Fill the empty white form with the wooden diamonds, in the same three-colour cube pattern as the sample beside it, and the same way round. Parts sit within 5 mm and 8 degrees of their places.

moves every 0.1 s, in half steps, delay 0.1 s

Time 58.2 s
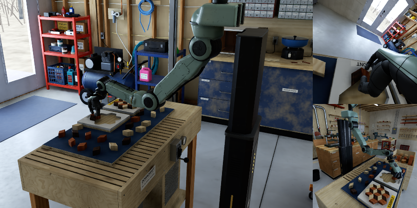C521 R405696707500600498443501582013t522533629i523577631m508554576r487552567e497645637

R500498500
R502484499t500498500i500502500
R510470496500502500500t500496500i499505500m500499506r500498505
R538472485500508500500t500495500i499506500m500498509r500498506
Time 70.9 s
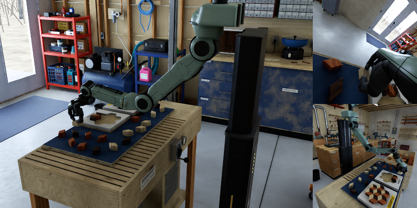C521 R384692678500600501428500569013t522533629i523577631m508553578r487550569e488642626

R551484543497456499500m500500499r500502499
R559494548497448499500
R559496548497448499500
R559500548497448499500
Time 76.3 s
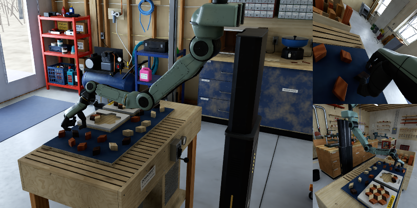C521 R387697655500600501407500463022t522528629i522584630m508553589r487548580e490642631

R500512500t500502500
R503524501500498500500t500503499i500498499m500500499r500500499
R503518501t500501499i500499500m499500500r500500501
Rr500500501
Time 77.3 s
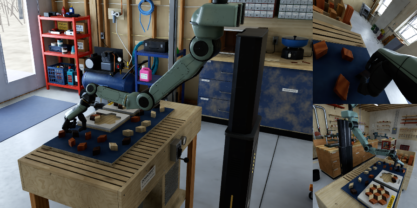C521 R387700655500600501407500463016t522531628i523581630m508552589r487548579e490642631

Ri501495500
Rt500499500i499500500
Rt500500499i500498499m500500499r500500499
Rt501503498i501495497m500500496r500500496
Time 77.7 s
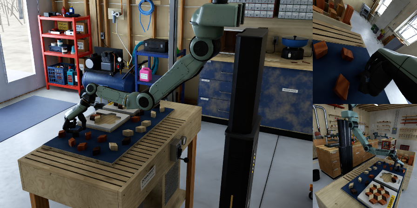C521 R387700655500600501407500463013t522533629i523578631m508552589r487548580e490642631

Rt500506498i501493497
Rt500506498m500500496r500500496
Rt500506498m500500496r500500497
Rm500500496r500500497
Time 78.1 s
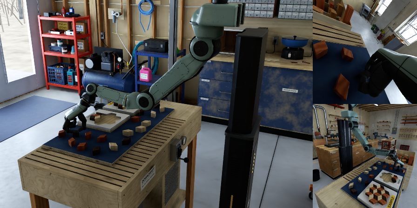C521 R387700655500600501407500463013t522533629i523578630m508553585r487548575e490642631

Rm500500496r500500497
R500498500m500500496r500501497
R500482500
R501462502m500500497r500501497
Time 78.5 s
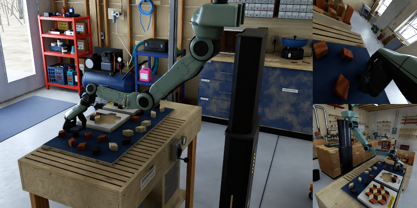C521 R387699655500600500407500463013t522533629i523577630m508553579r487549571e490642631

R508444509500502500500
R518442521497506499500m500501498r500501497
R537460547497512499500
R557482570499518498500
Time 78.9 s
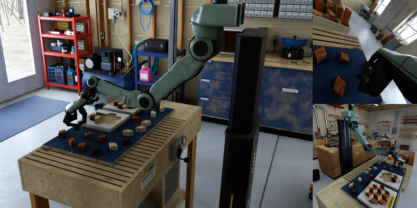C521 R390688658499600500406499466013t522533629i523577630m508553577r487550568e493643633

R568496585498522497500m500501499r500501499
R570498588498524497500
R566502581499522498500
R556502569499520498500
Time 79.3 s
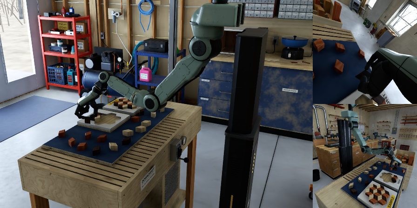C521 R403687675501600499402500480013t522533629i523577630m508554576r487551567e500647637

R540504548499514498500
R523504528501508497500
R510504512
R502502503
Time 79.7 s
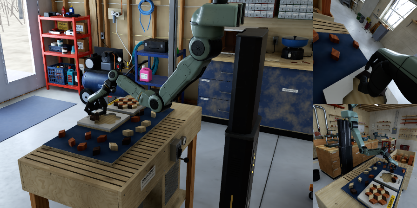C521 R412687686501600498400501492013t522533629i523577630m508554576r487551567e505648640

hold
hold
hold
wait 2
R500504500502500499500
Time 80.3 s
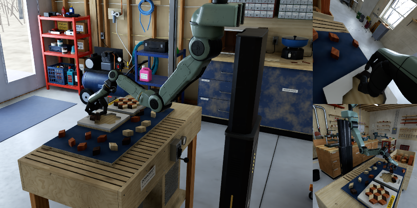C521 R413688687502600498400502492013t522533629i523577630m508554576r487551567e505648640

R500510500505500497500
R499516498
R497516499
R496516500
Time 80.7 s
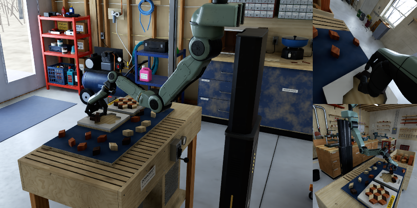C521 R412690687503600500400503492013t522533629i523577630m508554576r487551567e505649640

R496512500
R498510501501502502500
R500510500
R502510499
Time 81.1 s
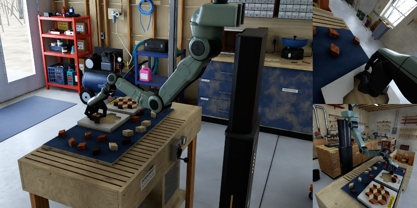C521 R412693687503600500400503493013t522533629i523577630m508554576r487551567e505649639

R500510500
R497512499
R497512499
R499508498
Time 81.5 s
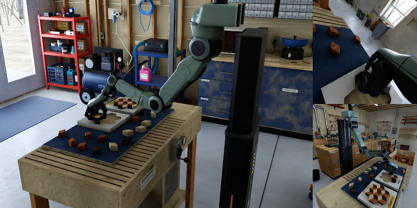C521 R411696687503600500400503493013t522533629i523577630m508554576r487551567e505649639

hold
hold
hold
R500502500t500503498i501496499
Rt501500500i500499500
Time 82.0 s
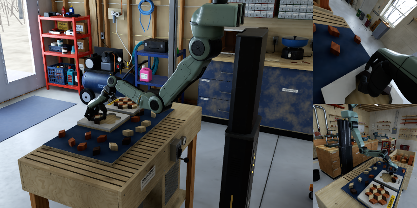C521 R411696686503600500400503493013t522533629i523578631m508554576r487551567e505649639

R500502500t500499500i500501500
R500498500
R499482498t500498500i500502500
R492466495t499496500i499505500m500499506r500498505
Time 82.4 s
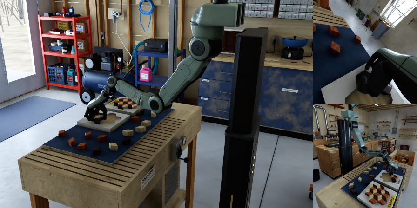C521 R411695686502600500400502493015t523532629i523579631m508554576r487551567e505649639

R470466479500498500500t499496500i499506500m500498509r500498506
R444476457500496500500m500498509r500499506
R418488438498496501500t500499500m500500507r500499507
R399498427499496503500m500500505r500499506
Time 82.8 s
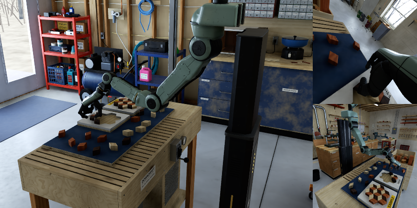C521 R400690678502600500400502490021t522528629i522584631m508552586r487549575e498645637

R393500421501496502500r500499505
R396500422499496503500m500500502
R404506428500496504500
R418516438500496504500
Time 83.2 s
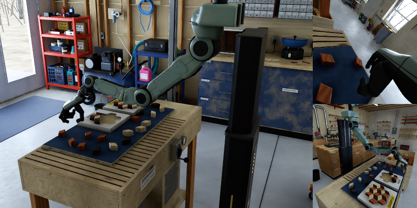C521 R377691661501600500401501487021t522528629i522585631m508552589r487548579e483635633

R441526457
R465530475
R484524489
R496512498
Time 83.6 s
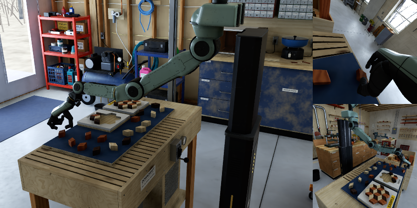C521 R368696654501600500401501486021t522528629i522585631m508552590r487548579e476627631

R501504502501498502500
hold
hold
R500514500t500502500i500498500
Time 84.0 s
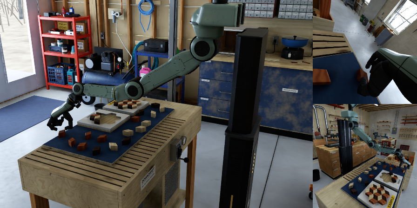C521 R368697654500600500401500485021t522528629i522585631m508552590r487548579e476627631

R501524502498498501500t500502499i500498499
R499516503t501504499i501496499m500500497r500501498
Rt500499500i500499500m501500500r500500501
Rt500501500i500498500m500500499r500500499
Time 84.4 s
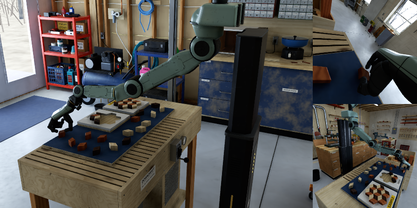C521 R368700654500600500401500484017t522531628i523581630m508552588r487549579e475625632

R501500497t500499500i500501500m500500502r500500501
Ri500499500
Rt500503500i501495500r500500501
Rt500504500i501496500
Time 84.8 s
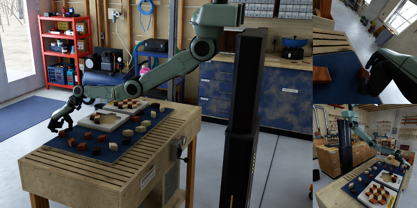C521 R368700654500600500401500484016t522531628i523580630m508552590r487549579e475625632

Rt500504500i501495500
Rt500503500i500496500
Rt500500499i500498499m500500499
Rt500503498i500496498m500500497r500500497
Rt501505497i501494497m500499496r500500496
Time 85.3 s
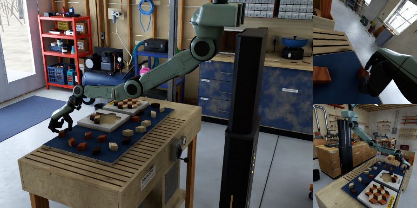C521 R368700654500600500401500484013t522533629i523577630m508552589r487549579e475625632

Rm500500496
Rt500506498i501492497m500500496r500500497
Rm500500496r500500497
Rm500500496r500500497
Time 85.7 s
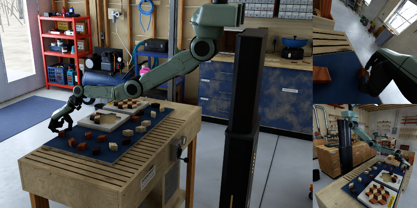C521 R368700654500600500401500484012t523533629i523577631m508552583r487549574e475625632

Rm500500496r500501497
R500498500m500500496r500501497
R500482500
R501460502m500501497r500501497
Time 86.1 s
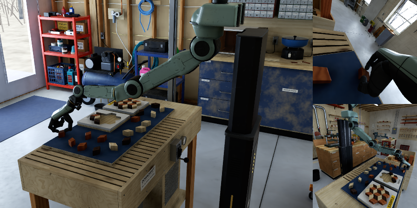C521 R368698654500600500401499484012t523533629i523577631m508552578r487550571e475626631

R508446512502506499500
R520442528500514500500
R542460559500528500500m500501499r500501498
R563480591499544498500
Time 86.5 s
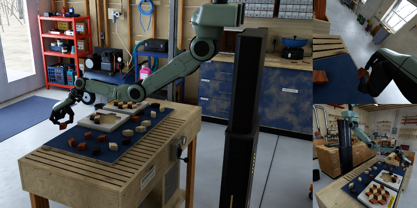C521 R372687661499600500400499496013t523533629i523577631m508554576r487551568e481633632

R574494609497552499500
R579500616497554499500
R580502618499556498500
R580502618499556498500
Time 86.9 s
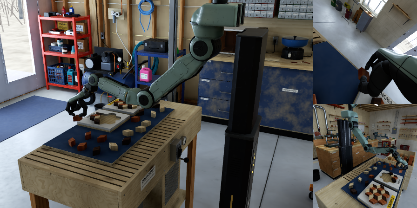C521 R387686683499600498405499532013t523533629i523577631m508554576r487551567e490641635

R580502618499556498500
R579502616501556497500
R572502606501552497500
R563502591502544499500
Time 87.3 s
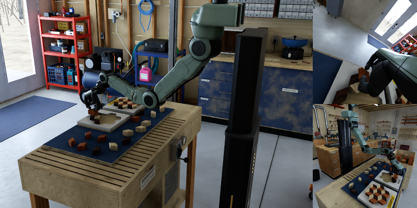C521 R404687708499600497427501568013t523533629i523577631m508554576r487551567e497643640

R544504565502532499500
R528506539501520497500
R512504519
R503502505502502499500
